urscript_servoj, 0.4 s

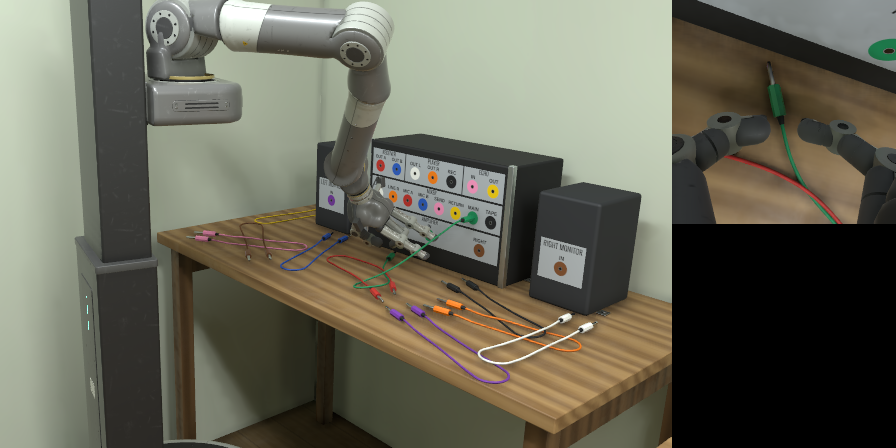R joints 53 86 39 117 20 -42 10, 577 -12 47, 56 17 -81, 44 -89 12, 23, tips 0 -24 158, 30 125 157, 0 22 160, -30 125 157. Torso joints 986. Camera -420 -1528 599, 47 84 -27, 88 -48 3
servoj([0.9247, 1.4991, 0.6764, 2.0457, 0.3481, -0.7256, 0.1730])
rq_move(217)
set_thumb([0.000, -0.024, 0.158])
set_index([0.030, 0.125, 0.157])
set_middle([0.000, 0.022, 0.160])
set_ring([-0.030, 0.125, 0.157])
set_torso([0.986])

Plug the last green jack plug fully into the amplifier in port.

servoj([0.8689, 1.5917, 0.6618, 1.9185, 0.3194, -0.7022, 0.1728])
